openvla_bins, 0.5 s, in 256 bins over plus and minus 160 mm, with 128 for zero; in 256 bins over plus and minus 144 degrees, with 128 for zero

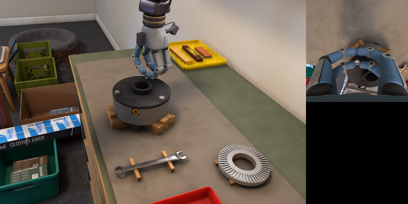R -6 -82 791, -5 83 56, 66 45 -60, 0, tips 18 -7 130, 18 6 130, -18 12 131, -18 -12 130. Base. Camera 483, 4 -83 -56

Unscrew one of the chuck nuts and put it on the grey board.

114 125 130 131 82 97 0 128 128 128 128 128 128 128 128 128 128 128 128 128 128 128
